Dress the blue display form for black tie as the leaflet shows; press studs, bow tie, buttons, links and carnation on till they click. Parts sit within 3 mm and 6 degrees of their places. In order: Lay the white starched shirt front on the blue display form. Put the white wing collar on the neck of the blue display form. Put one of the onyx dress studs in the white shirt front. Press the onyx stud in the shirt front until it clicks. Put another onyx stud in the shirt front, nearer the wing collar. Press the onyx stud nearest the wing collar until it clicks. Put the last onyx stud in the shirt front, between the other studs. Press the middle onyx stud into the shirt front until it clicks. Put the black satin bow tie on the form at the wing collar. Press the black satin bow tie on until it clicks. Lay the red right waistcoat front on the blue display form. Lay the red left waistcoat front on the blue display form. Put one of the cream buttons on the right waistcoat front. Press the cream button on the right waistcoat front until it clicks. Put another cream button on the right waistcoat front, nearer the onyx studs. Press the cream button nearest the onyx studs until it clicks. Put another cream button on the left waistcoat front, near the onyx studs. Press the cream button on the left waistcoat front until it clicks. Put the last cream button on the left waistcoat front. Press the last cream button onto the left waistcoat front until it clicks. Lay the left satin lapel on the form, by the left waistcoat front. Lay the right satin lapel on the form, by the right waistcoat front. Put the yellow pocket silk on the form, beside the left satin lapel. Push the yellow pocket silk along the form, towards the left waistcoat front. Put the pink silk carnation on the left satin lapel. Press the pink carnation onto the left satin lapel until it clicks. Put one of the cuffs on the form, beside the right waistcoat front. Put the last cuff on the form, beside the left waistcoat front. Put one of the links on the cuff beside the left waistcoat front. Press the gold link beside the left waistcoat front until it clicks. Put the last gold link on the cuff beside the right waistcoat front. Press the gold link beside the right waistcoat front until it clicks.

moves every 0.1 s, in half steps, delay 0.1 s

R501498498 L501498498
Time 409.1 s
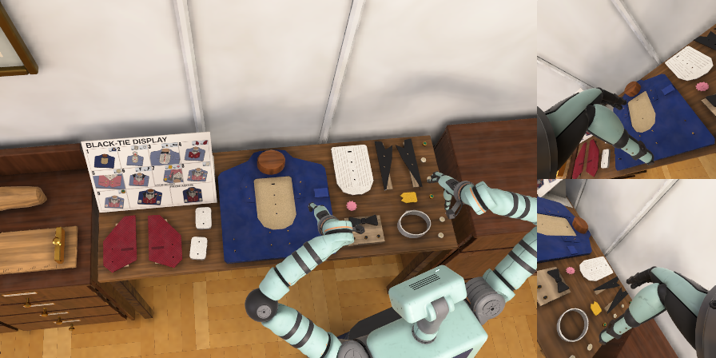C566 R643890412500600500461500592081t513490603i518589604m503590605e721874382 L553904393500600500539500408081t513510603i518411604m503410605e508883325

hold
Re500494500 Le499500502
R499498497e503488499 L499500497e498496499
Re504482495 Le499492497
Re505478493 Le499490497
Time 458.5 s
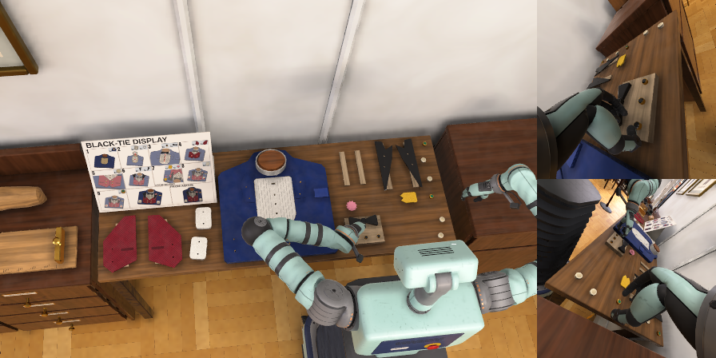C566 R687939428500600500401500510017t513519604i513560605m505536562e742901363 L590965402500600500437500422012t514478590i515443592m505463562e503900384

hold
hold
hold
L498506498
L498514498500502500500
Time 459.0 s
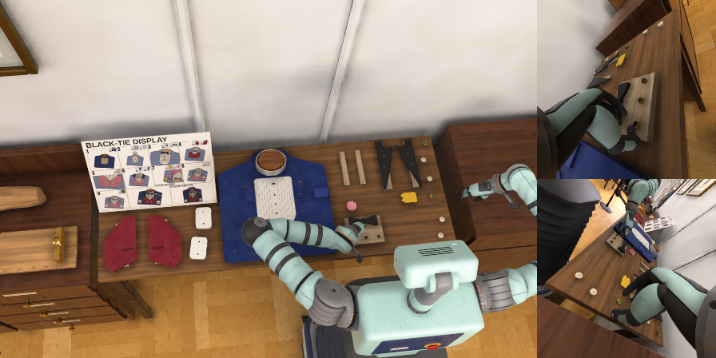C566 R687939428500600500401500510017t513519604i513560605m505536562e742901363 L590966402500600500437500422012t514478590i515443592m505463562e503901383

L498516498
L498514498
L498510498
L498506498
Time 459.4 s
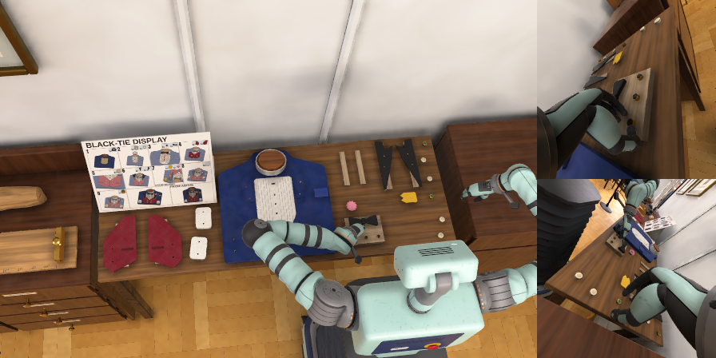C566 R687939428500600500401500510017t513519604i513560605m505536562e742901363 L590969402500600500436500423012t514478590i515443592m505463562e504904383

L498504498
hold
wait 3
Lt500495500i500505500
hold
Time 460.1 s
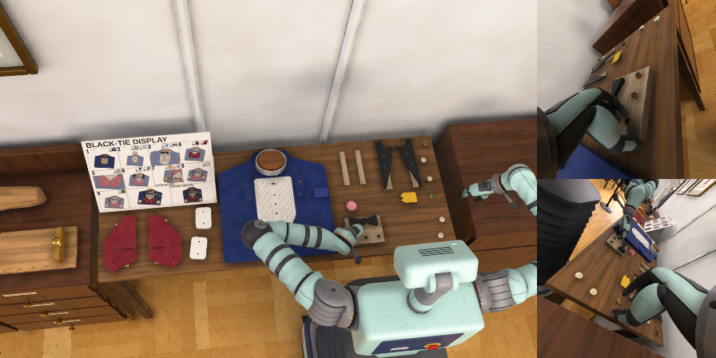C566 R687939428500600500401500510017t513519604i513560605m505536562e742901363 L590970402500600500436500423012t514478590i515444592m505463562e504905383

Li500505500
Li501505500
Li501505500
Lt500504500i500505500
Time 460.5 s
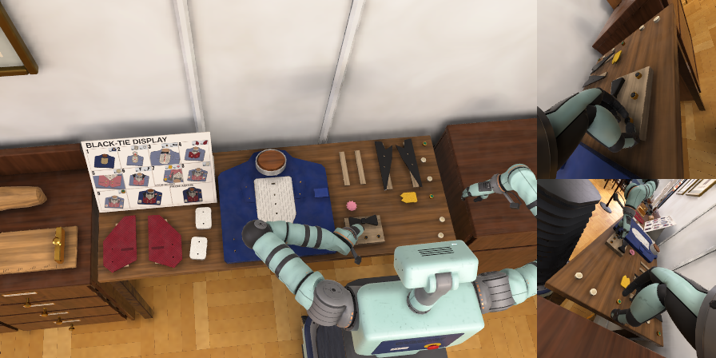C566 R687939428500600500401500510017t513519604i513560605m505536562e742901363 L590971402500600500436500423004t514473591i515450592m505463562e504905383

Lt501502500i500501500
Lt501500499i500500499m500500499
Lt500498499i500501499m500500498
hold
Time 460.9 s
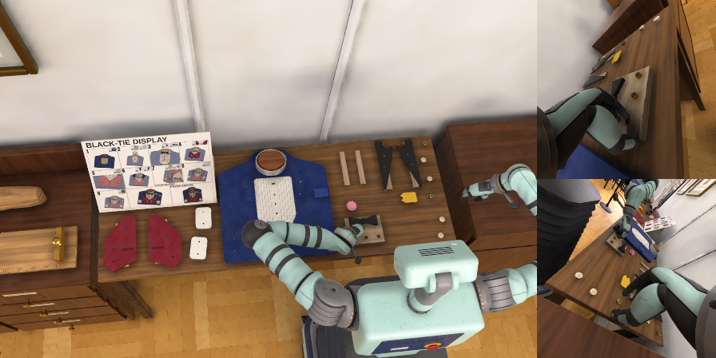C566 R687939428500600500401500510017t513519604i513560605m505536562e742901363 L590971402500600500436500423005t515475591i515451592m505463562e504905383

Lm500500498
Lt500499500
L498496498
L498494498
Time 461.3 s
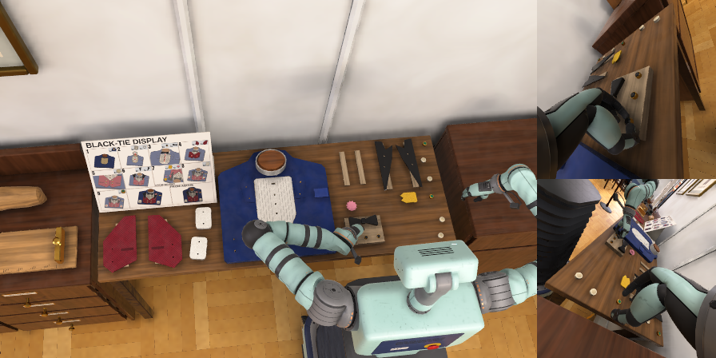C566 R687939428500600500401500510017t513519604i513560605m505536562e742901363 L590971402500600500436500423004t514474590i515452591m505463560e504905383

L498490498t500498500i500502500
L498488498
L498486498
L498482498
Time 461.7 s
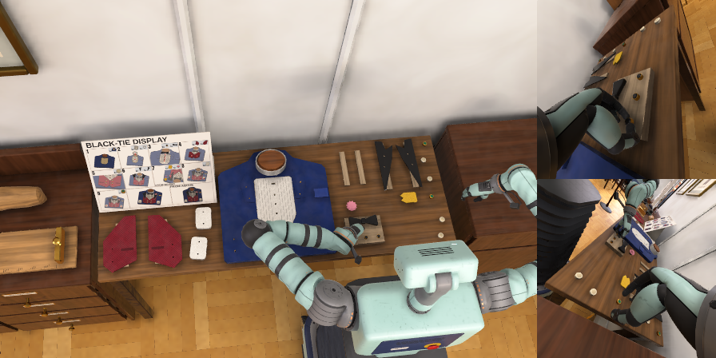C566 R687939428500600500401500510017t513519604i513560605m505536562e742901363 L590969402500600500436500423004t514474591i515452592m505463559e503904383

L498478500
L498472500
L486472502500498498500e488468497
L465476510500496500500e474464483
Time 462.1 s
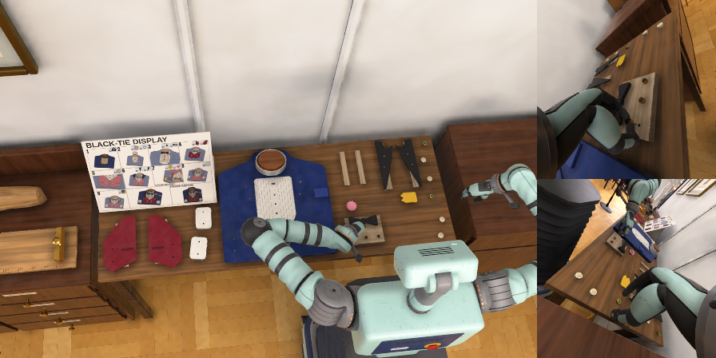C566 R687939428500600500401500510017t513519604i513560605m505536562e742901363 L590964402500600500437500423004t514474591i515452592m505463559e503900383

L442482517500494500500e460462465
L425486521500492500500
L414488526500490500500
L406494529500490500500
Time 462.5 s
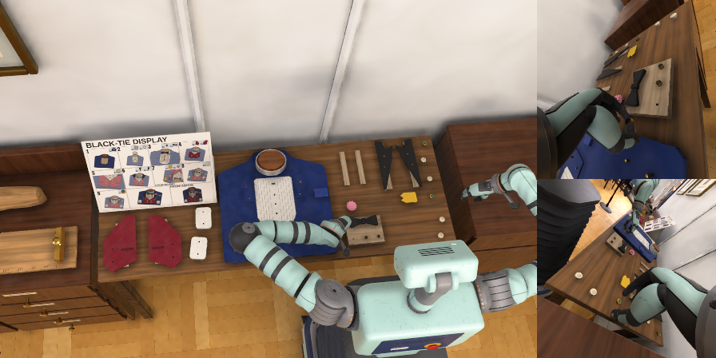C566 R687939428500600500401500510017t513519604i513560605m505536562e742901363 L576961407500600500441500419004t514474591i515452592m505463559e495892376

L402498531500490500500
L402498531500488500500
L404498531500488502500
L406500531500490502500
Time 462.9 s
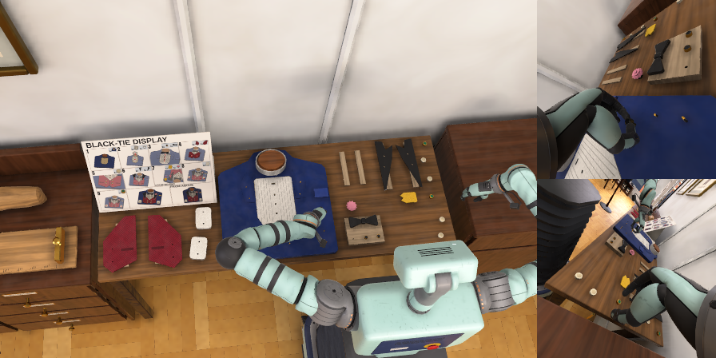C566 R687939428500600500401500510017t513519604i513560605m505536562e742901363 L555961414501600500448500415004t514474591i515452592m505463559e486884362

L412498528500490500500
L421498525500490500500
L429502522500492502500
L439508519500494502500e501488494
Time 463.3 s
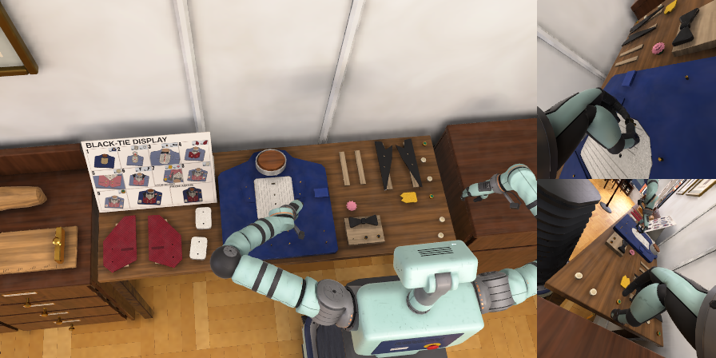C566 R687939428500600500401500510017t513519604i513560605m505536562e742901363 L536961420501600500454500411004t514474591i515452592m505463559e483879354

L448512516500494500500e502492500
L456514513502494500500e500498500
L465512510
L473508507500496502500
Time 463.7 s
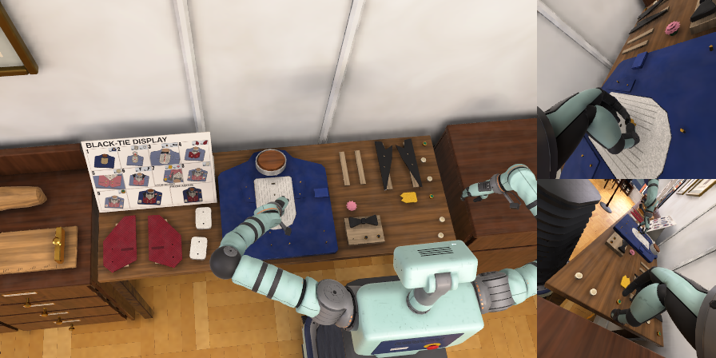C566 R687939428500600500401500510017t513519604i513560605m505536562e742902363 L525964424501600500458500409004t514474591i515452592m505463559e482877353

L483504504
L492502501
hold
hold
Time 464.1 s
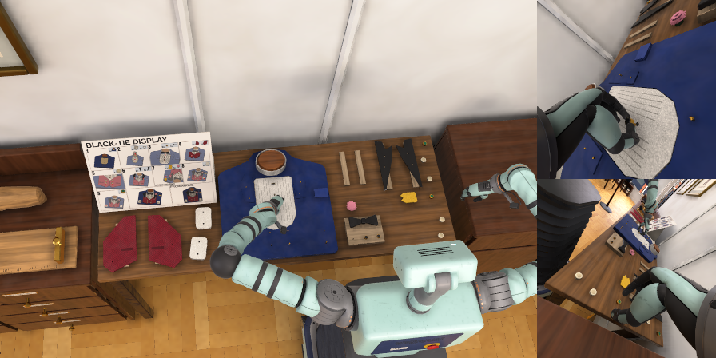C566 R687939428500600500401500510017t513519604i513560605m505536562e742902363 L522966425500600500459500409004t514474591i515452592m505463559e483877354

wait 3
L500496498500500498500
L502496498
L502498498
hold
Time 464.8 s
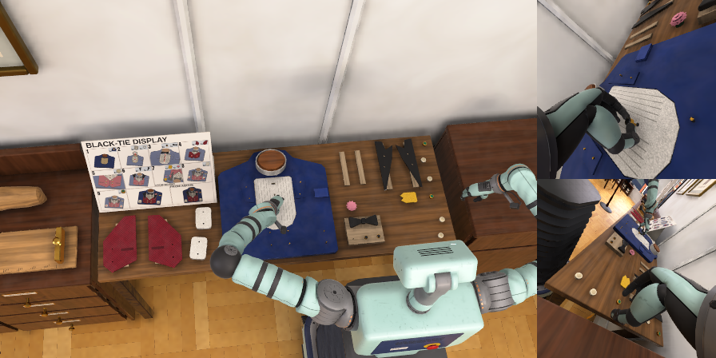C566 R687939428500600500401500510017t513519604i513560605m505536562e742902363 L522966425501600500459500409004t514474591i515452592m505463559e483877354

hold
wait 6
L500500498502500498500
L500502498504500498500
L500504498504500498500
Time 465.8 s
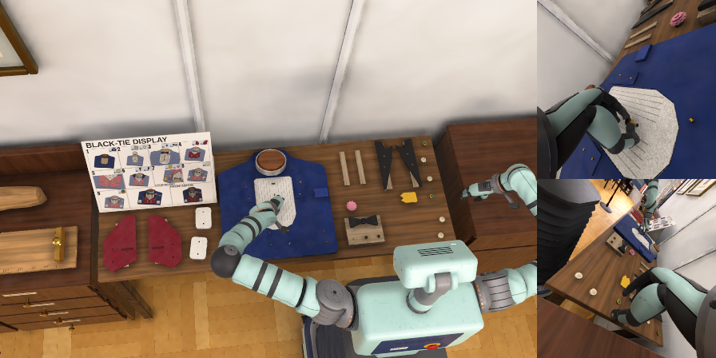C566 R687939428500600500401500510017t513519604i513560605m505536562e742902363 L522966425501600500459501409004t514474591i515452592m505463559e483878354

L500504496
L500504498
L500506498
L500506498
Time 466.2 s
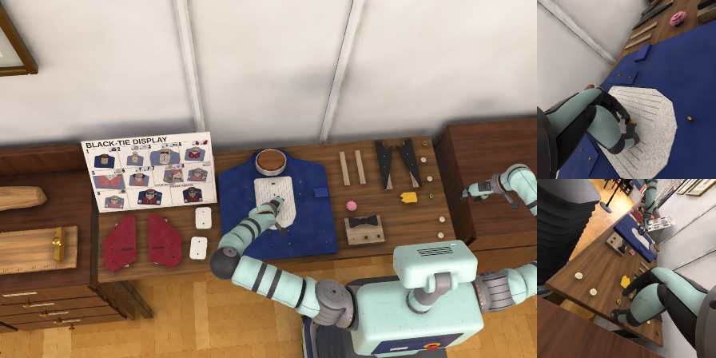C566 R687939428500600500401500510017t513519604i513560605m505536562e742902363 L522967425502600502459503409004t514474591i515452592m505463559e482879353

L500506498
L500504498
L500502498
L500500498
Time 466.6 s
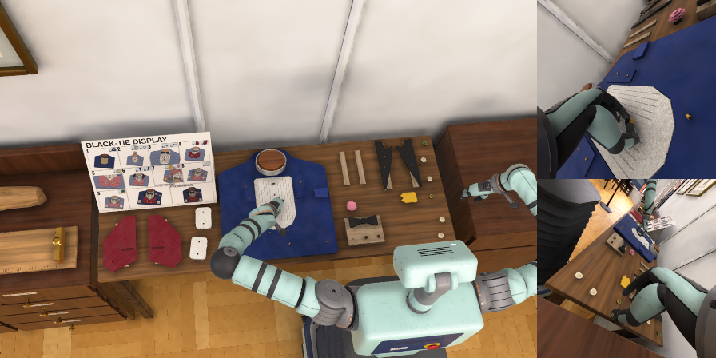C566 R687939428500600500401500510017t513519604i513560605m505536562e742902363 L522969425502600502459503409004t514474591i515452592m505463559e482880354

hold
L500498498
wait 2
Lt501499500
Li500501500
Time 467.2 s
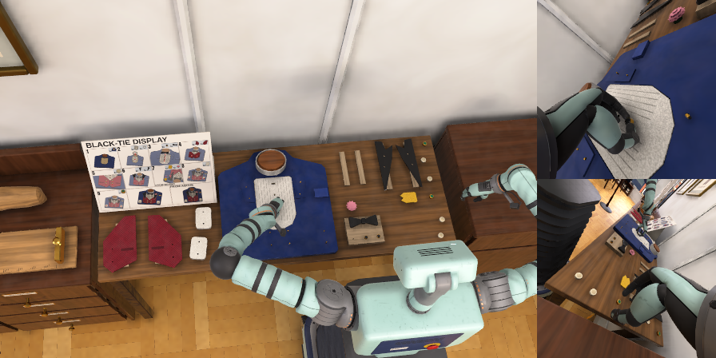C566 R687939428500600500401500510017t513519604i513560605m505536562e742902363 L522970425502600502459503409004t514474591i515452592m505463559e482881354

Lt500501500i500499500
Lt500502500i500498500
Li500498500
Lt499503500i499497500
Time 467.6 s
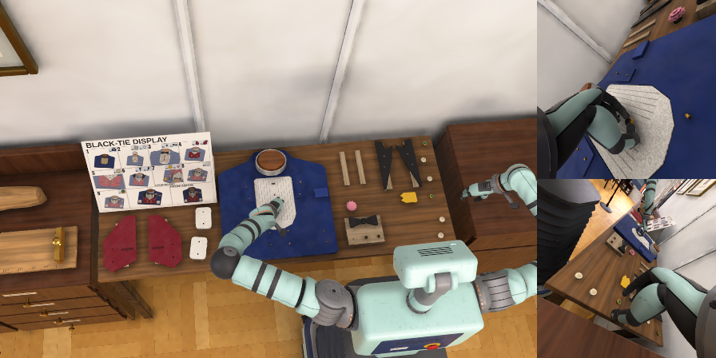C566 R687939428500600500401500510017t513519604i513560605m505536562e742902363 L522970425502600502459503409005t515475591i515451592m505463559e482881354

Lt499505500i499493500m500500501
Lt499503500m500500502
Lt500501500
Lt500499500m500500502
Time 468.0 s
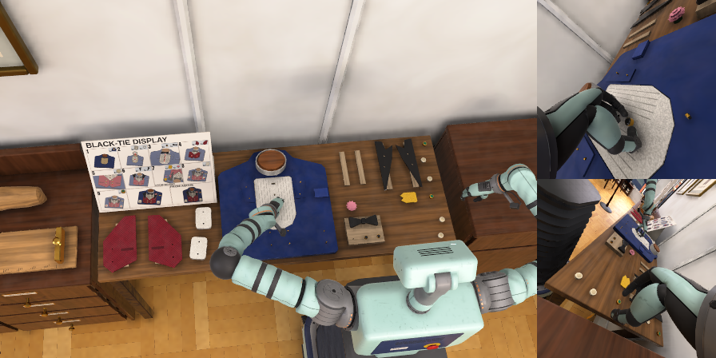C566 R687939428500600500401500510017t513519604i513560605m505536562e742902363 L522970425502600502459503409013t514479591i514444592m505464561e482881354

L500496498
L500492498
L500486498
L500484498
L500486498
